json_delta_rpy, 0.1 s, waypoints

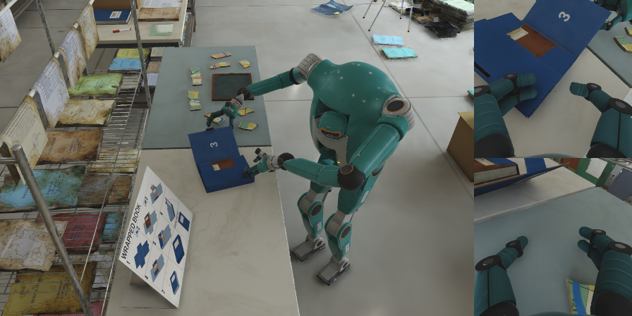R 340 -541 25, 87 15 -47, 27 -94 21, 80, tips 0 -49 145, 12 48 147, -12 48 147. L 411 -187 52, 13 -81 -57, -96 -25 15, 47, tips 0 33 129, 12 -31 130, -12 -31 131. Base. Camera 1323 889 1277, -47 -60 -64, -79 62 -1

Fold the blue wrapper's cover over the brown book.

{"right": {"position": {"x": 6.7, "y": 35.5, "z": 2.9}, "rotation": {"roll": 0.2, "pitch": 0.2, "yaw": -0.1}, "grip": 0.63, "thumb": {"thumb_x": 0.0, "thumb_y": 0.0, "thumb_z": -0.2}, "index": {"index_x": 0.0, "index_y": -0.4, "index_z": 0.0}, "middle": {"middle_x": 0.0, "middle_y": 0.0, "middle_z": 0.1}}, "left": {"position": {"x": 0.7, "y": 0.3, "z": -6.4}, "rotation": {"roll": -0.1, "pitch": 0.9, "yaw": 0.8}, "grip": 0.41, "thumb": {"thumb_x": 0.0, "thumb_y": -0.1, "thumb_z": 0.6}, "index": {"index_x": 0.0, "index_y": -0.2, "index_z": 0.1}, "middle": {"middle_x": 0.0, "middle_y": -7.8, "middle_z": 2.7}}}
